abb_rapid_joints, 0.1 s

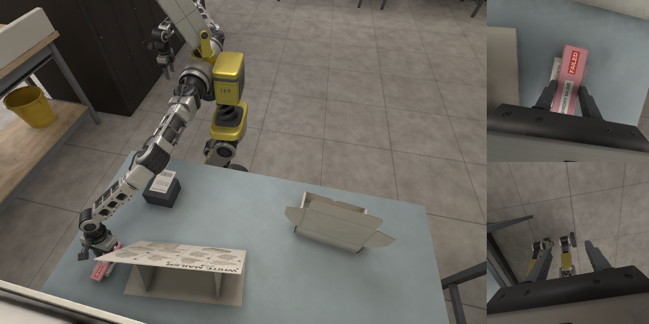R joints 107 58 -103 134 -83 84 -105, 314 -191 184, 0 1 -100, 0 -100 -1, 64. L joints 88 88 -124 53 -82 50 -129, 265 764 33, 3 29 -96, 99 -11 0, 43. Torso joints 418. Base. Camera -304 975 1008, 11 -60 -79, -99 -17 -1
T_ROB_R: MoveAbsJ [106.6,57.8,-103.2,134.1,-83.3,84.2,-105.2], vmax, fine, tool0;
T_ROB_R: g_MoveTo 63.6;
T_ROB_L: MoveAbsJ [88.2,88.2,-123.8,53.0,-81.8,50.4,-129.0], vmax, fine, tool0;
T_ROB_L: g_MoveTo 43.4;
Set_torso [417.9];
Set_base [0.0,0.0,0.0];

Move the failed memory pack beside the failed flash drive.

T_ROB_L: g_MoveTo 83.4;
